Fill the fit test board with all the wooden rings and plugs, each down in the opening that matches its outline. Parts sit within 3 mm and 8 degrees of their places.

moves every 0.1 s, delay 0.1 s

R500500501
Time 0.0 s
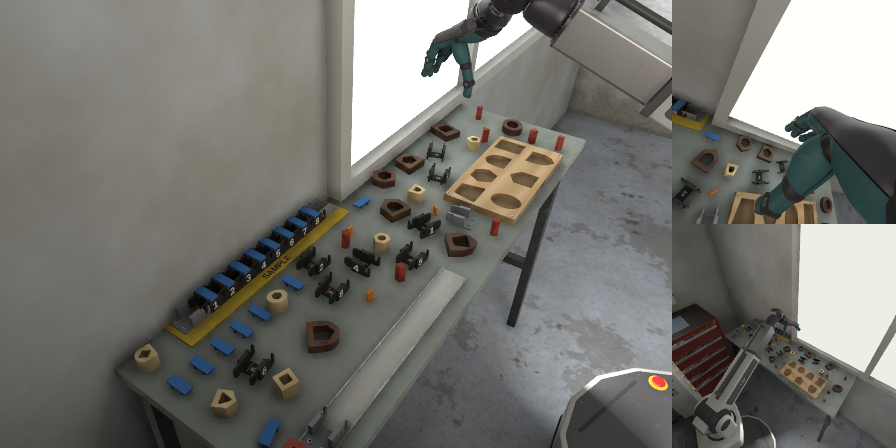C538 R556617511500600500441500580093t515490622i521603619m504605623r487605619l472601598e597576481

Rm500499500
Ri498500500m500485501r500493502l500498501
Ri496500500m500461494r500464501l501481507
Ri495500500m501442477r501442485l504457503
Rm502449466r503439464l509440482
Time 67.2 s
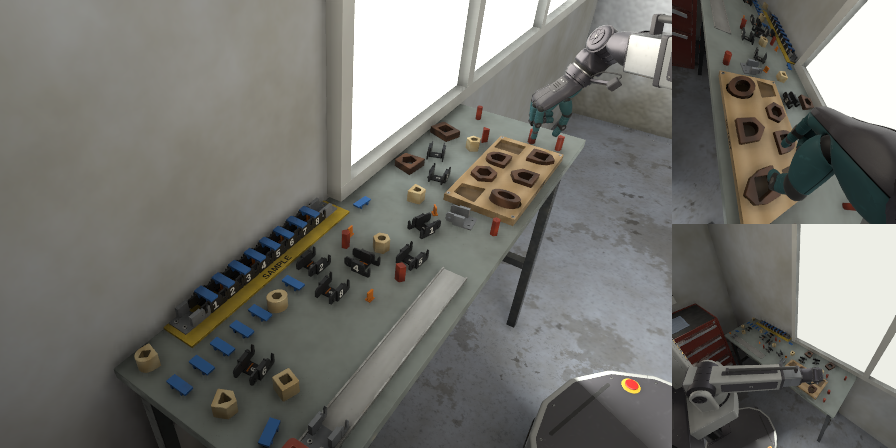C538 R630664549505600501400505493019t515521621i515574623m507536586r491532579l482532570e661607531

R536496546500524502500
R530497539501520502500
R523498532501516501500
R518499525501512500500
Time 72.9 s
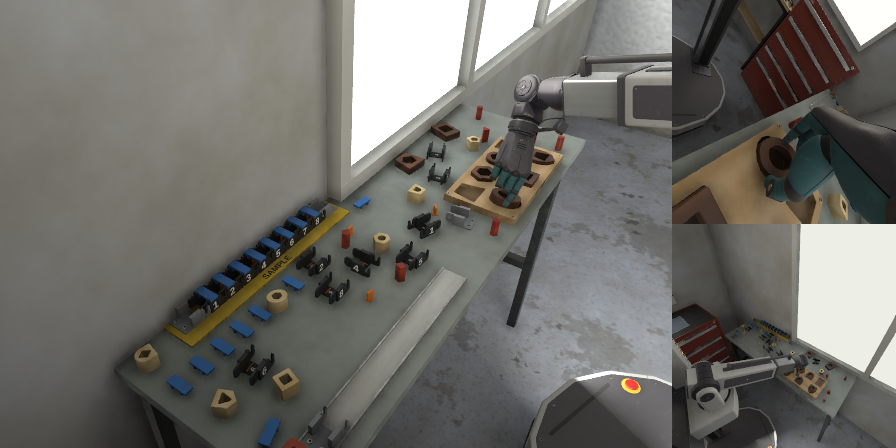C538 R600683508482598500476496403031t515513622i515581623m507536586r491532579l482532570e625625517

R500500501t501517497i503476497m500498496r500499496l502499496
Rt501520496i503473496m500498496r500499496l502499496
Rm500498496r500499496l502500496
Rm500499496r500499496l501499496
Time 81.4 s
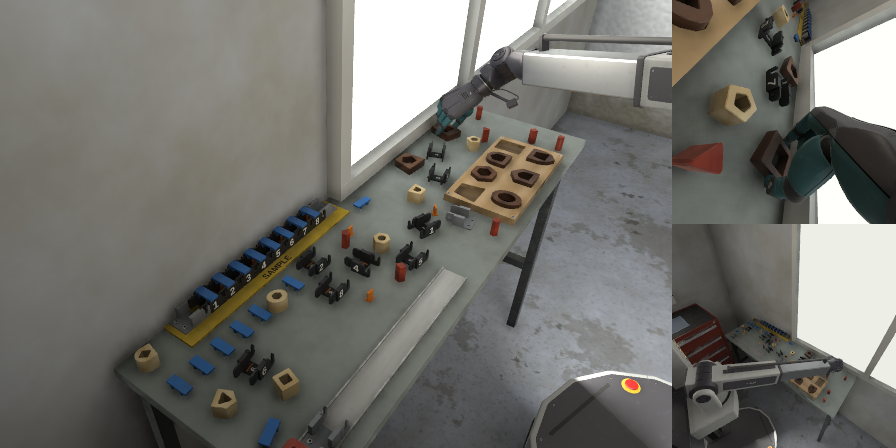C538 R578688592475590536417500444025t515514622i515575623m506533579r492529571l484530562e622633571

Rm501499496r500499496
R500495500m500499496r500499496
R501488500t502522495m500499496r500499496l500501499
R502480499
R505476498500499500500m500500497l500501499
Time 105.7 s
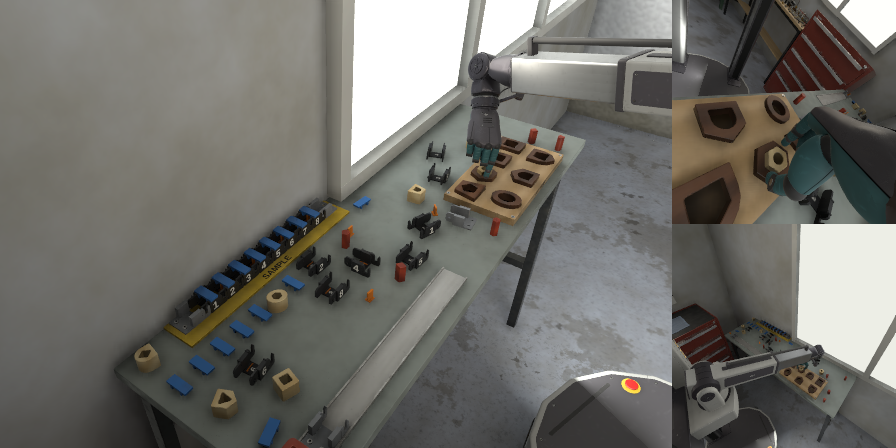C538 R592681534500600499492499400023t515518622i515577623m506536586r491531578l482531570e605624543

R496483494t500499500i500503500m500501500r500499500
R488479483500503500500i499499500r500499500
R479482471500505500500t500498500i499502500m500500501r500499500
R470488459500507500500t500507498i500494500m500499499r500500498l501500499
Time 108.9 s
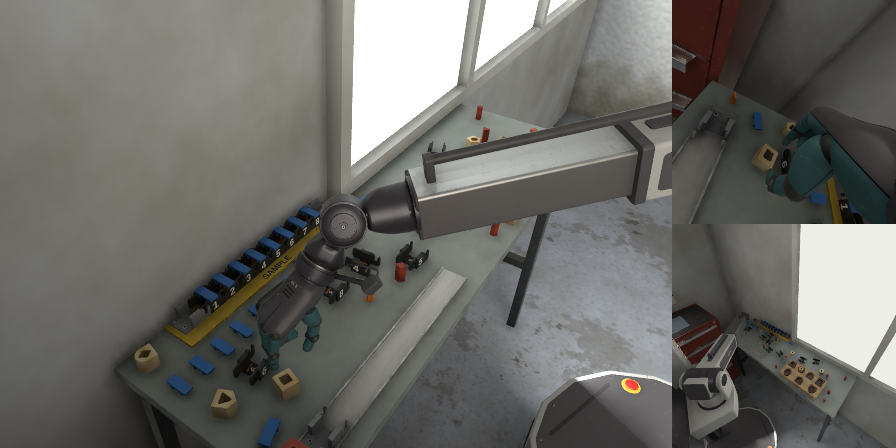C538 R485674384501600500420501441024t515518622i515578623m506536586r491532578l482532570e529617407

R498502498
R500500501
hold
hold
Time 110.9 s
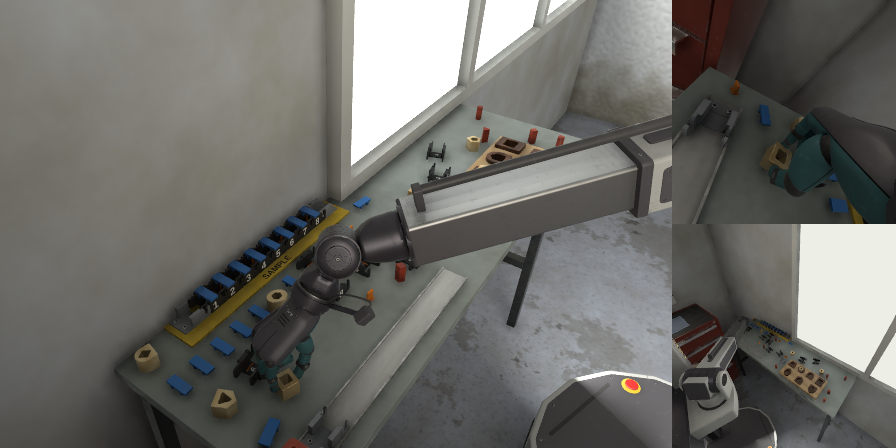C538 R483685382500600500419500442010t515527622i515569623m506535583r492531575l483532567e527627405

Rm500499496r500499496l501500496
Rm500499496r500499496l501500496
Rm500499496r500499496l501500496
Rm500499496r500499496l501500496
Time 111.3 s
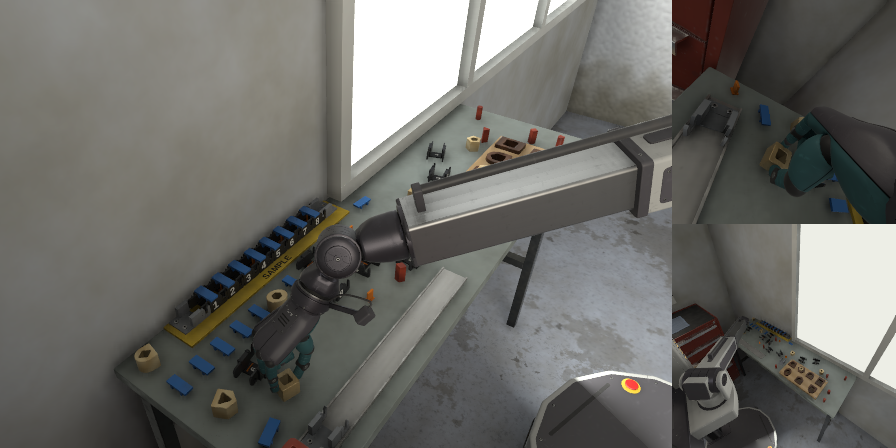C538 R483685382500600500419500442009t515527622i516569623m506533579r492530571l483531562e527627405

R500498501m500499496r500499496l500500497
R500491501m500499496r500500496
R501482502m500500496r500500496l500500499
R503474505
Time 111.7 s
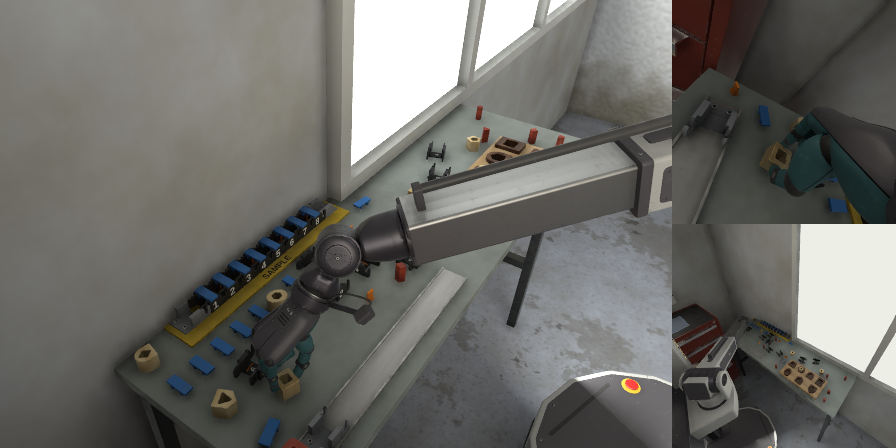C538 R483684382500600500419500442008t515527622i516569623m507532574r492529567l483531558e527626405

R507471511
R517470524500499500500m500500498r500500497
R527473538501498500500
R534482548501497500500
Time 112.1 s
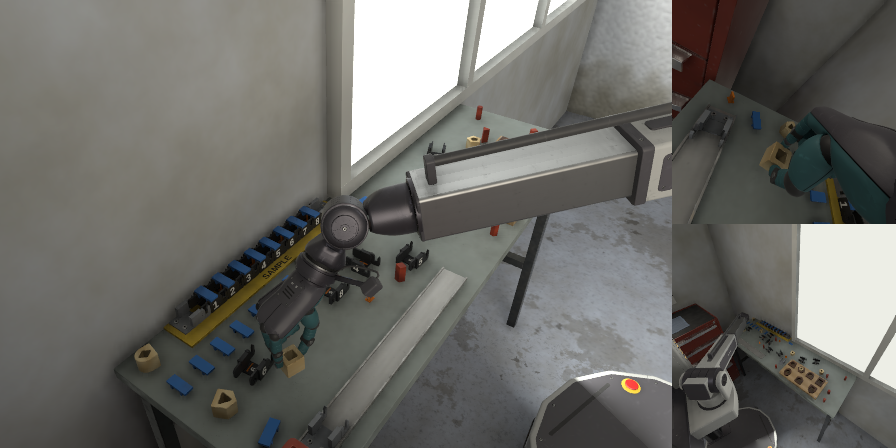C538 R486672387500600500419500441008t515527622i516569623m507532571r492529565l483531556e531616410

R538491553501497499500
R540497555501497499500
R540498555501497499500
R539498555501497499500
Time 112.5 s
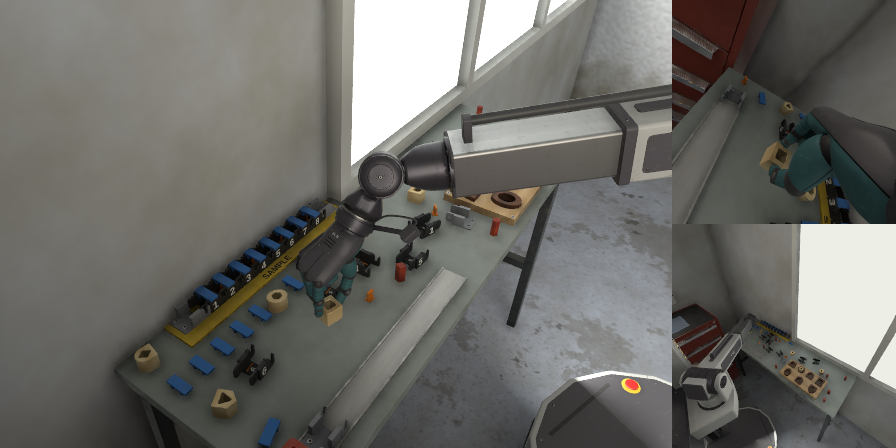C538 R502667408500600501422501438008t515527622i516569623m507532570r492529564l483531556e546611428

R539498556502497499500
R540498556
R540499556502498500500
R539499555502497499500
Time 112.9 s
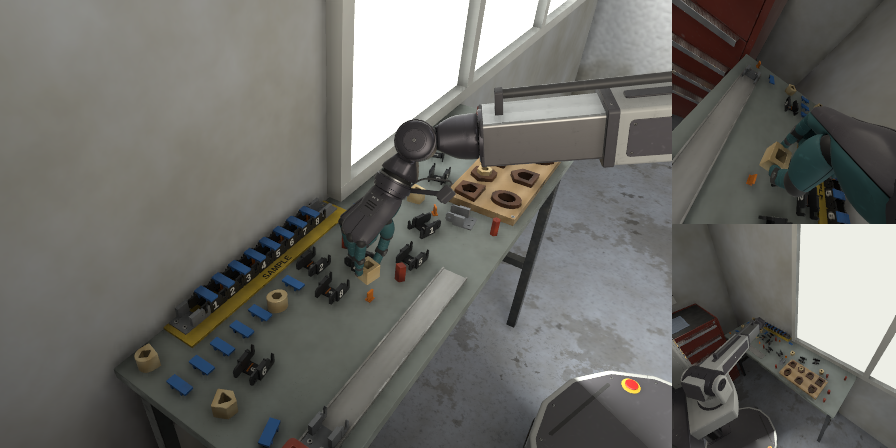C538 R518666432500600503424502435008t515527622i516569623m507532570r492529564l483531556e562609447

R540499556502497499500
R540499556501497499500
R540499556501497499500
R539500556502497499500
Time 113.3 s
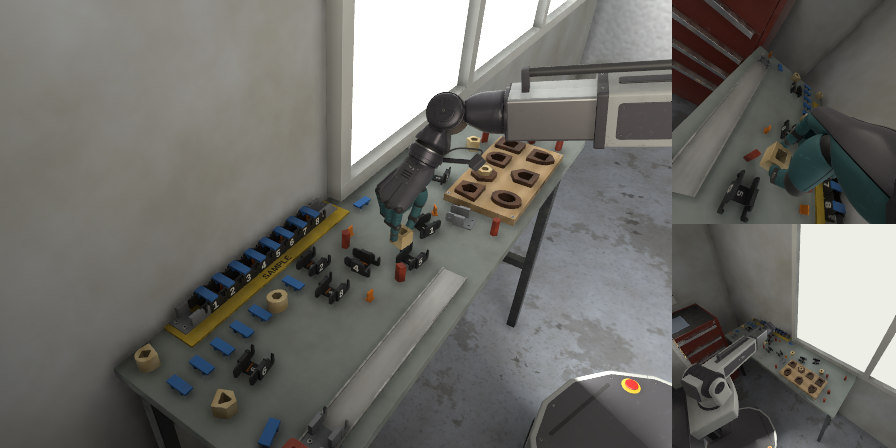C538 R535665455500600505427503432008t515527622i516569623m507532570r492529564l483531556e577608466

R539500556502497499500
R539501556502497499500
R539501557502497499500
R539501556502497499500
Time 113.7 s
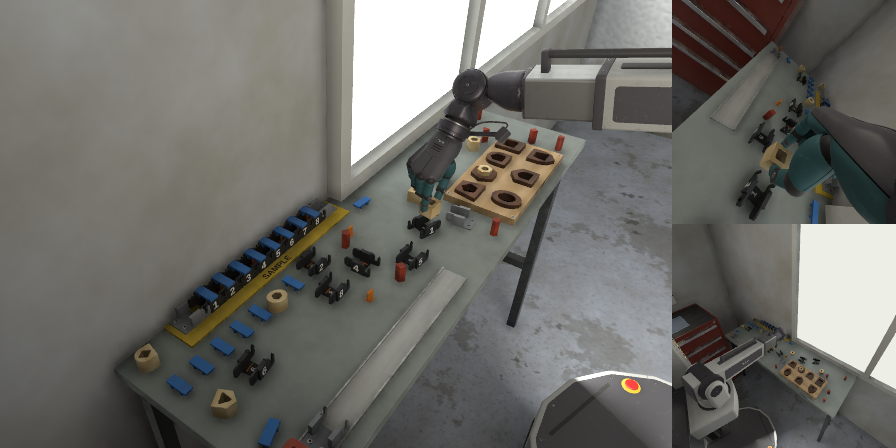C538 R552665478499600506430504429008t515527622i516569623m507532570r492529564l483531556e590608485

R540501556
R540502556502498500500
R540503557502497500500
R540503557502497499500
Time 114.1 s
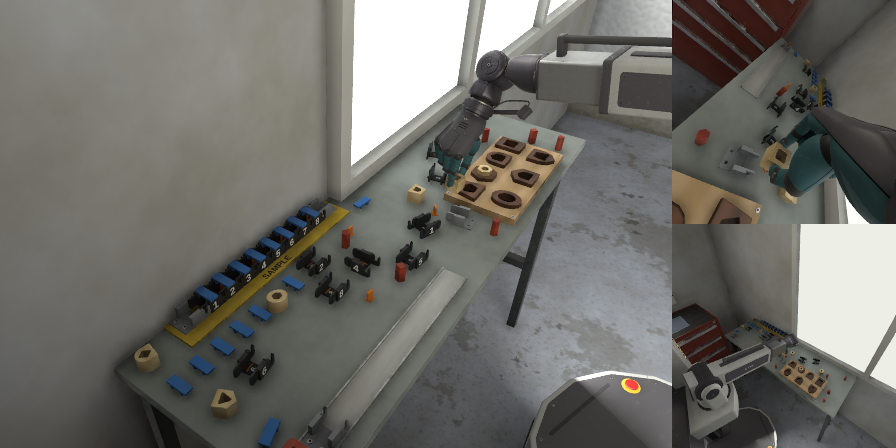C538 R568665501499600508432505427008t515527622i516569623m507532570r492529564l483531556e604608503

R539503556501497499500
R539503556501497499500
R540503557502497499500t503517495
R540503556502497499500
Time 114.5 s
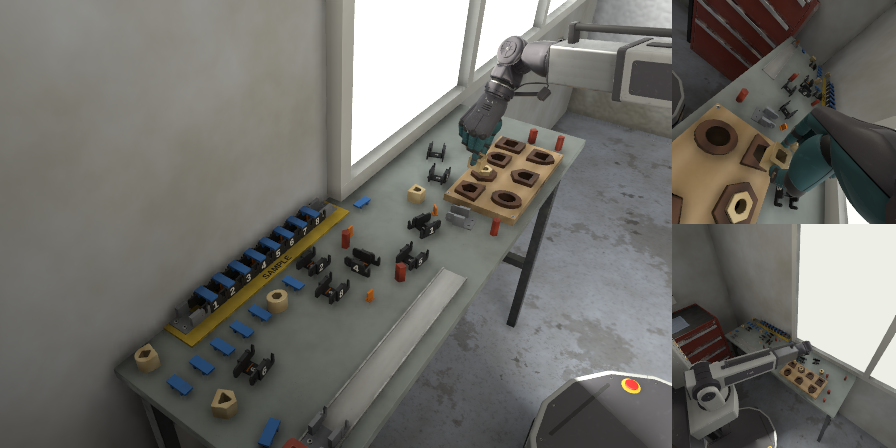C538 R585667524498600509435506424008t515527622i516569623m507532570r492529564l483531556e616609524

R539503556502497499500
R539504556502498499500
R538504554502498499500
R533505547501497499500
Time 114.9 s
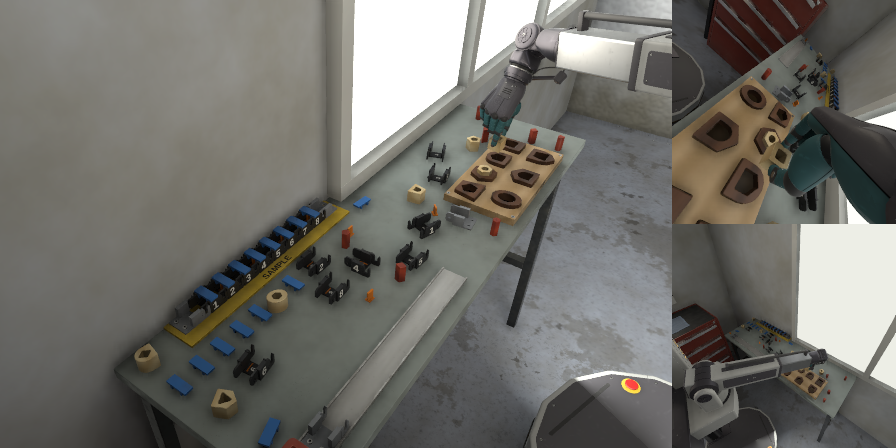C538 R602668547497599512438508422008t516527622i516568623m507532570r492529564l483531556e629610544

R527507539
R521509531501499500500
R516511523501499500500
R510513515
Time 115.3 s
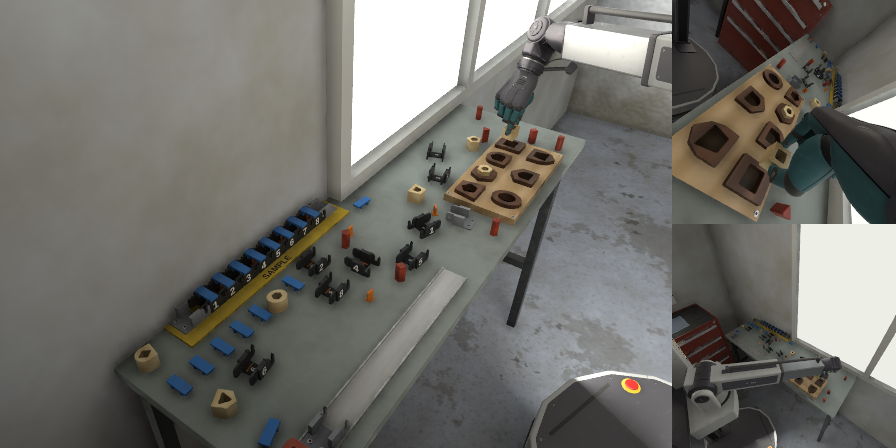C538 R614670564497599512441508420008t516527622i516568623m507532570r492529564l483531556e638612560

R504513507
R501508503
hold
hold
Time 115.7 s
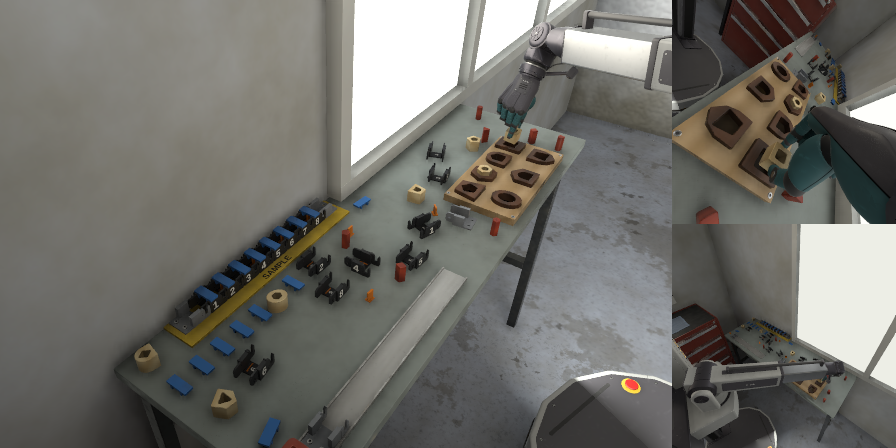C538 R617675568497599513441509420008t516527622i516568623m507532570r492529564l483531556e640617564

R500500500
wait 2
R500500500
R500501499
hold
R500500500
hold
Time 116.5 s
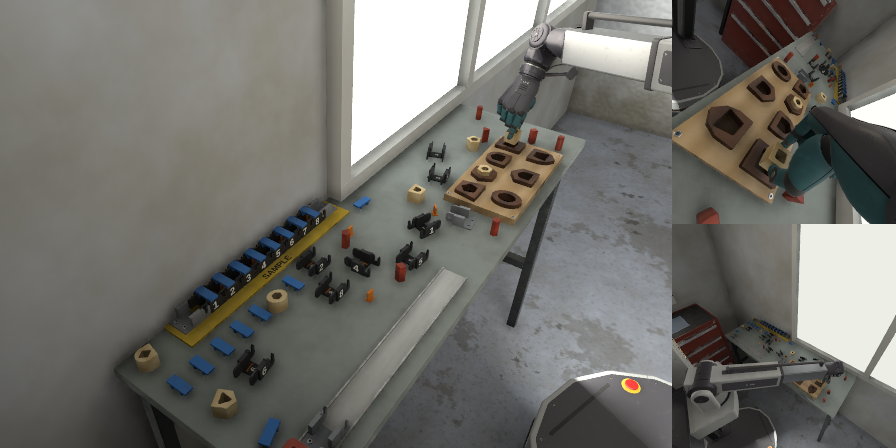C538 R617675568497599513441509420008t516527622i516568623m507532570r492529564l483531556e640617563

hold
R501503501501499500500
R501506502501498500500
R501506502
R500505501500499500500t501517495
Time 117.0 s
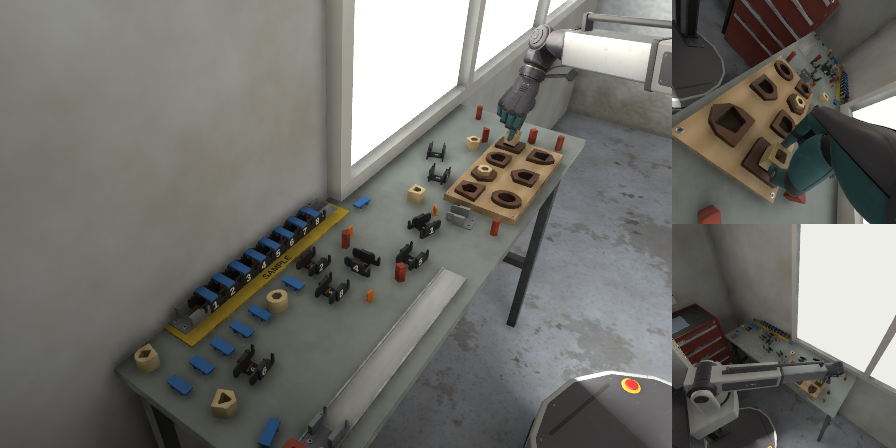C538 R617677568497599514442509419008t516527622i516568623m507532570r492529564l483531556e640618563

R500503499
R500501498499500500500
R500501500495500499500
R500502503491500498500
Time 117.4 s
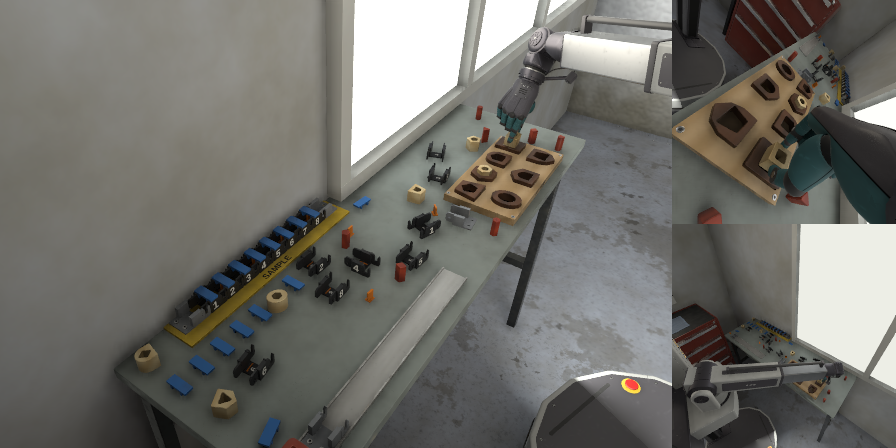C538 R617678568497599512443508418008t516527622i516568623m507532570r492529564l483531556e640619563

R499504505491500498500
R499505505492500499500
R500506503
R500507501
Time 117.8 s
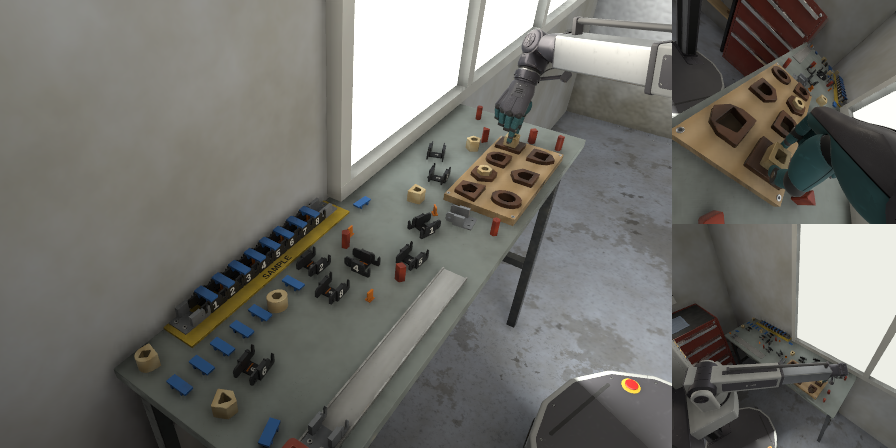C538 R617680569499600500443500418009t516526622i516568623m507532570r492529564l483531556e638622571

R500505500
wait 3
Rt501509498i501491499r500500499
R500499500t499500500i500499500r500500501l500500499
Rt500499500i500501500r499500500l500500499
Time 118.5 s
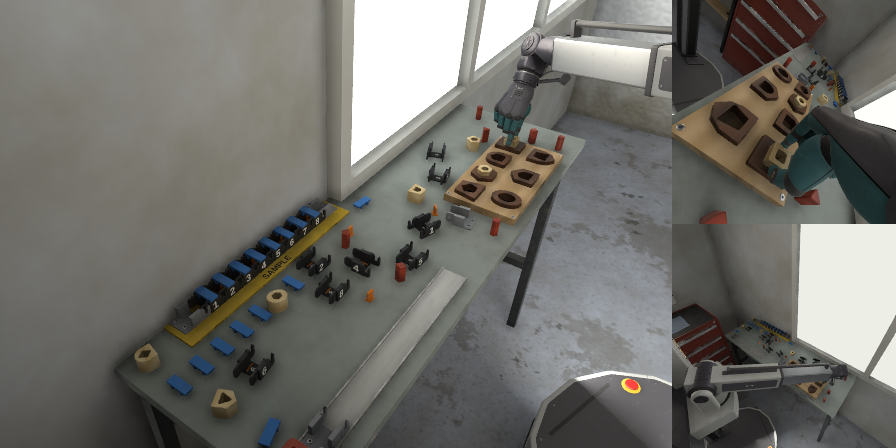C538 R617681569499600500443500418009t516526622i516569623m507532570r492529564l483531556e638624571

Rr500500499l500500501
Rt501500500i500501500r500500499l500500501
Rt500499500i500501500
Rt500495500i500505500m500500501r500500501
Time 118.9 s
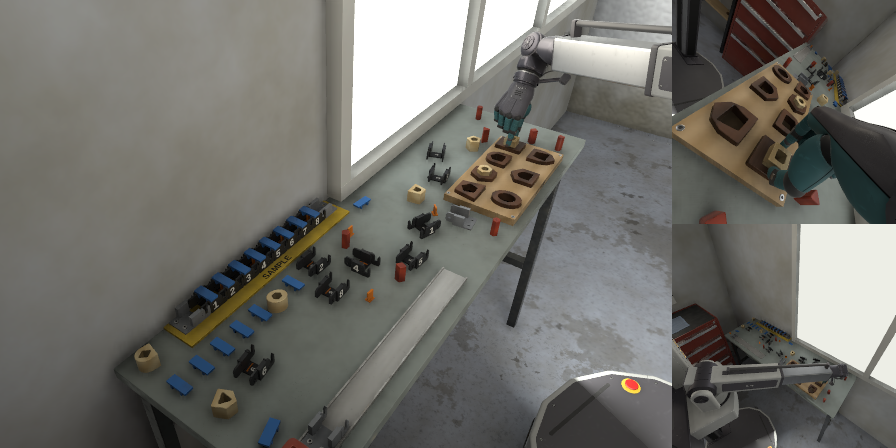C538 R617681569499600500443500418012t516524622i516570623m507532570r492529564l483531556e638624571

Rt500493500i500507500m500500503r500501505l500499505
Rt499495500m500502511r500501506l500500509
Ri499502500m500501508l500501510
Rm500501508r499502508l500501505
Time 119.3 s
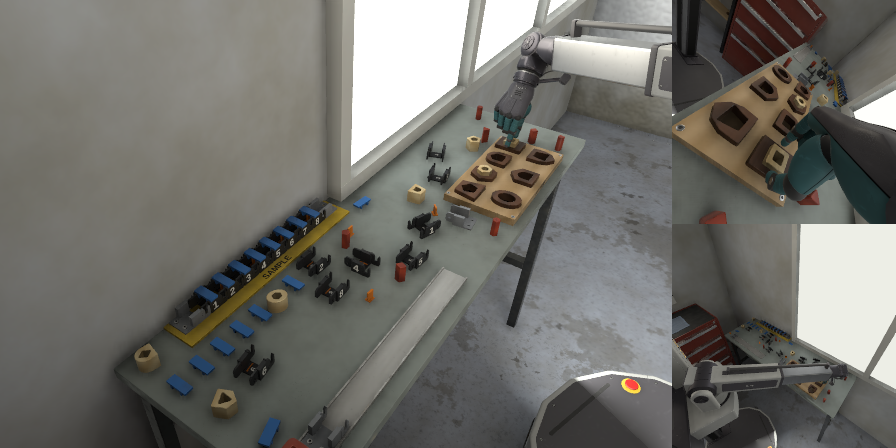C538 R617681569499600500443500418021t515518622i516577623m507533576r492529570l483531562e638624571

Rm500501506r499502507
Rr499501504l500501502
Rr500501502l500501505
Rm500501503r500500501
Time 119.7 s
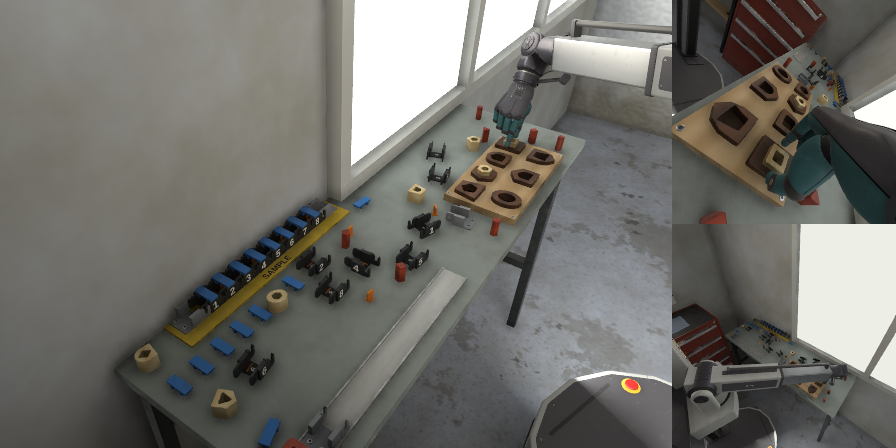C538 R617681569499600500443500418022t515518622i515576623m507534584r491531577l482532566e638624571

Rl500501502
R500499501t500503500i500498500m499501502l500500502
R497491499t500500499i500501500m499502501
R493482495t500498500i500502500
R483480486
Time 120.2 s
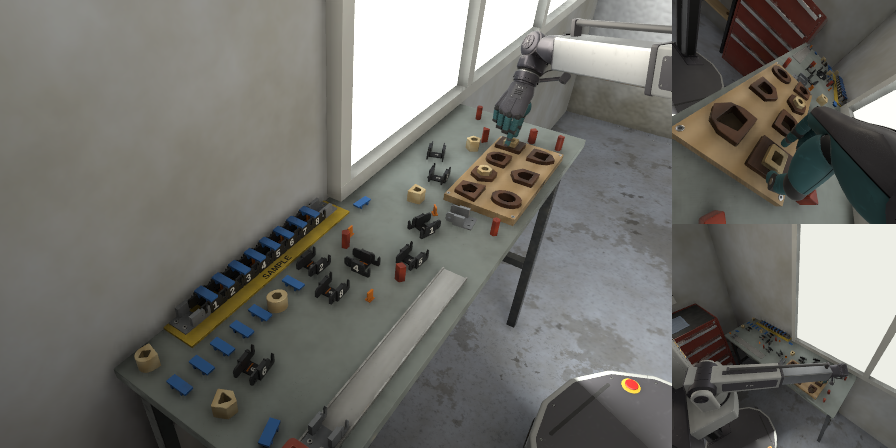C538 R616680569499600500443500418021t515519622i515575623m506535586r491531578l482532570e638623571

R471482477
R460487468
R453492463
R450495461499501500500
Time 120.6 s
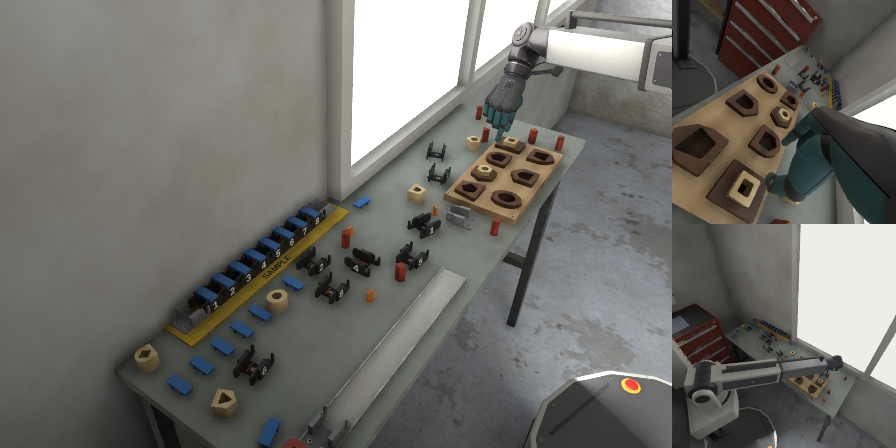C538 R605672560499600500443500418025t515517622i515577623m506537586r491531578l482532570e629616562

R450497460
R449498460
R450500460
R450502461
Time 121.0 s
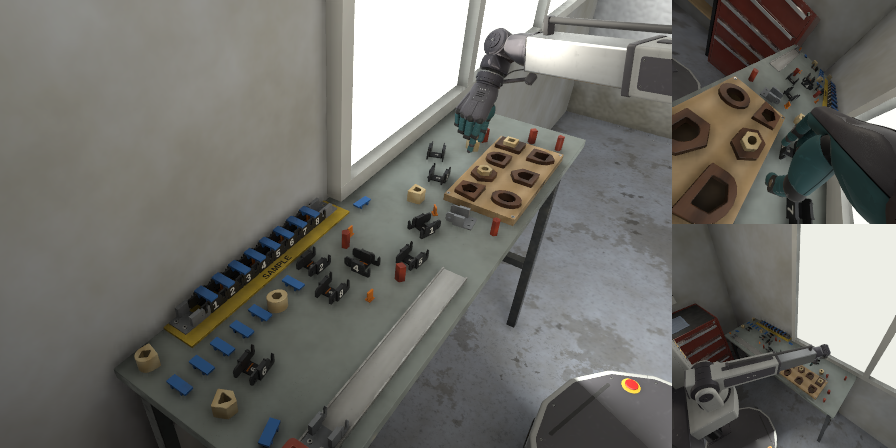C538 R584671542500600500442500418025t515517622i515577623m506537586r491531578l482532570e610615547

R450503461
R453503463
R459504467
R466505473
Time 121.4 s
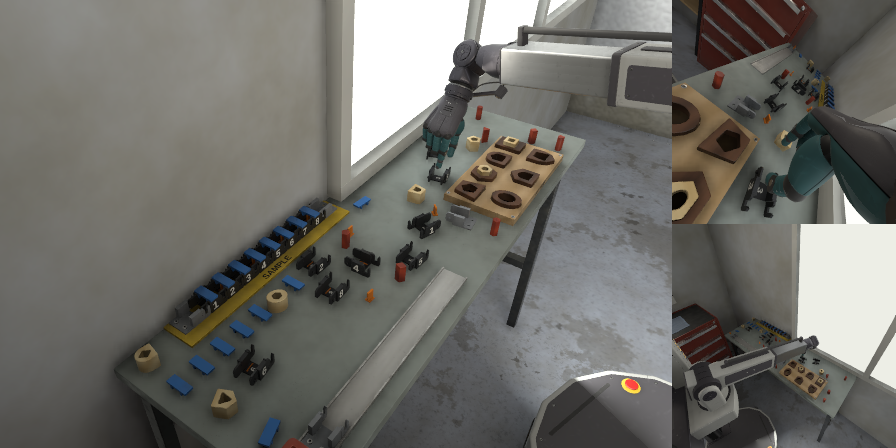C538 R563672526500600500442500418025t515517622i515578623m506537586r491531578l482532570e593615533

R472505479499501501500
R479506485
R486507489
R493505495500500500500
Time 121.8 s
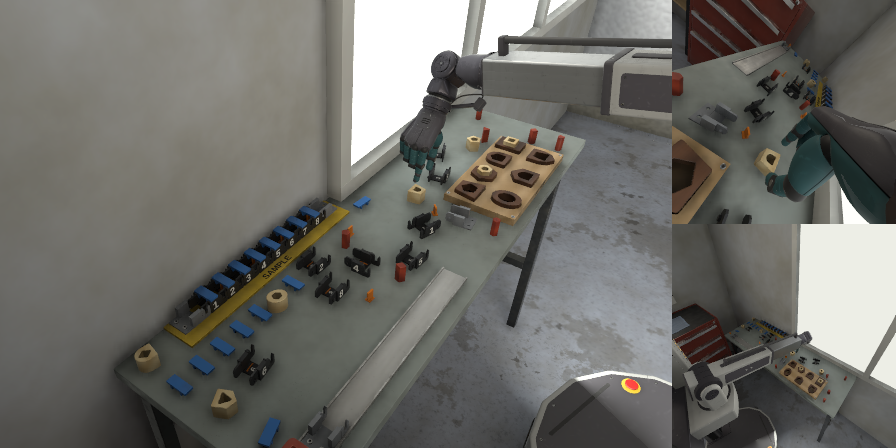C538 R551674516500600499442500419025t515517622i515578623m506537586r491531578l482532570e582618525

hold
R500500501
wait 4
R501499502
hold
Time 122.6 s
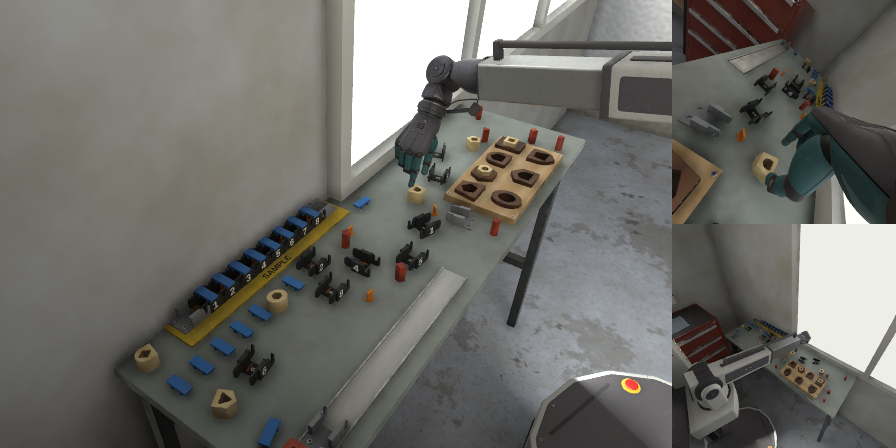C538 R549675514500600499442500419025t515517622i515578623m506537586r491531578l482532570e580619523

hold
hold
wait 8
R501511501t500504500i500505500
R501521501t500507500i500501500
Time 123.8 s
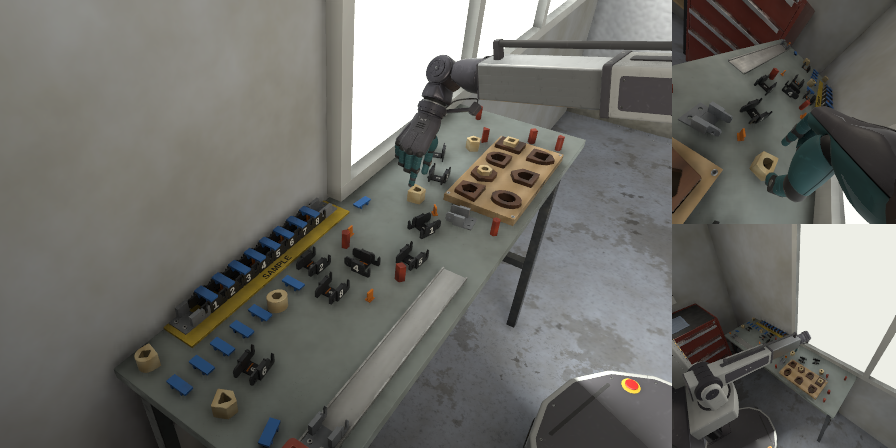C538 R549676514500600499442500419025t515517622i515578623m506537586r491531578l482532570e580619523

R501523501t500510500i500497500
R501520501t500511500i500493500
R501511501t500509500
Rt500504500i500495500
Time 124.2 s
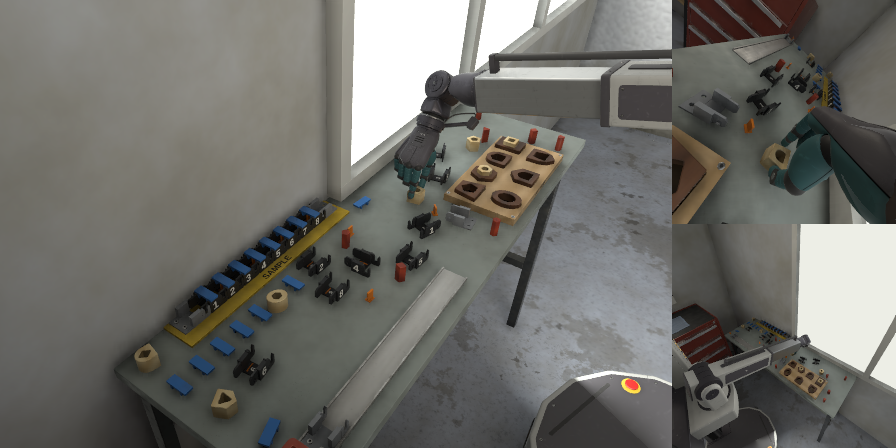C538 R549685514500600499442500419013t515528622i515575623m506537587r491531578l482532570e580626524

R500500500t500499499i500494499
Rt501505498i501487499m500499499r500500498l501500499
Rt502513495i502483497m501498496r500499496l501499497
Rt502519494i502483497l502499496
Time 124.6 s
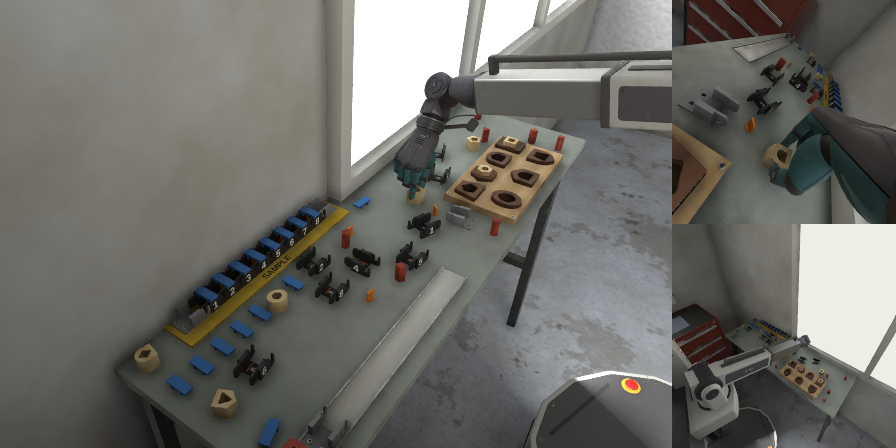C538 R549685514500600499442500419011t515527622i515570623m506536586r491531578l482532570e580627524

Rm500498496r500499496l502499496
Rt502519494i502483497m500498496r500499496l502500496
Rm500498496r500499496l501499496
Ri502481496m500499496r500499496l501499496
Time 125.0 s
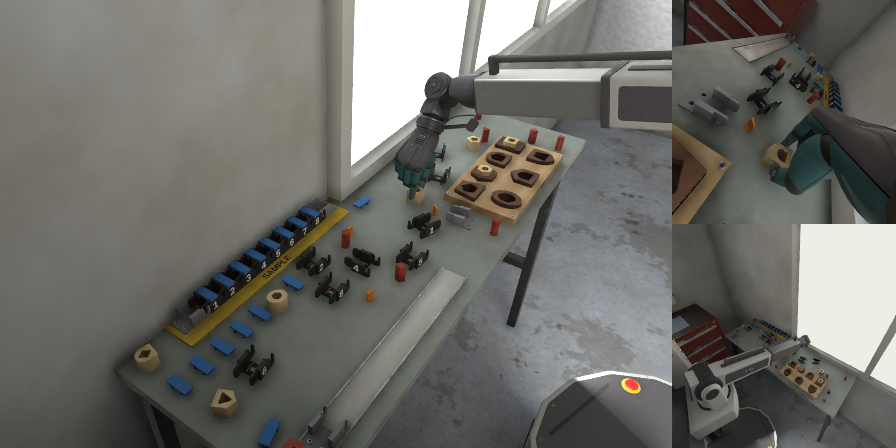C538 R549685514500600499442500419008t515529622i515570623m506534581r492530574l484531564e580627524

R501498501t501519493m500499496r500499496l501499496
R501491501i503480496m500499496r500499496
R501483501500501500500t501518493m500499496r500499496
R505476503500505500500m500499496r500499496l500501499
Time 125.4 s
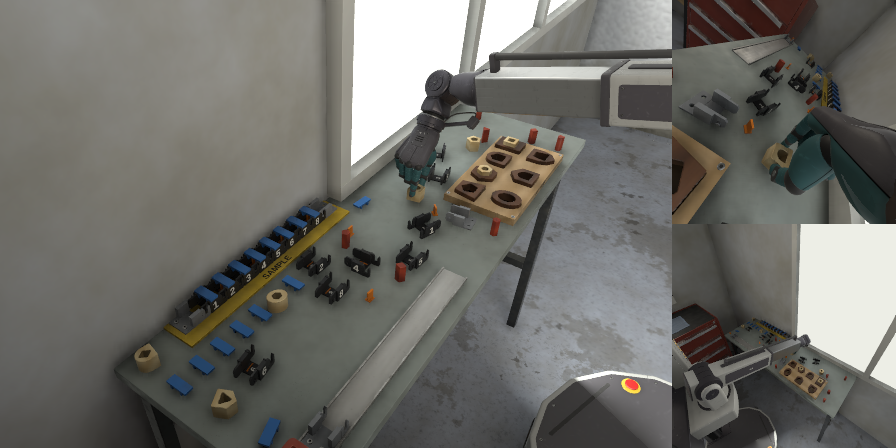C538 R549683514500600500442500419007t515529622i515570623m507532576r492529569l484530560e580626524

R510472505501510500500
R516474508501517501500m500500497r500500496l500501499
R522478510501523501500
R527484513501528500500
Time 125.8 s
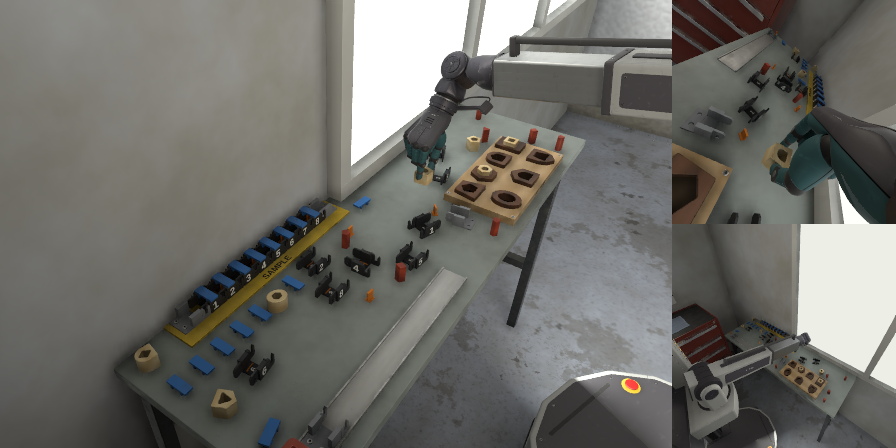C538 R554672517500600501427500431007t515529622i516570623m507532572r492528566l483531558e588616522

R529489513501531500500t502518494m500500498r500500497
R530494514501533500500
R531497514502533499500
R531498515502533499500
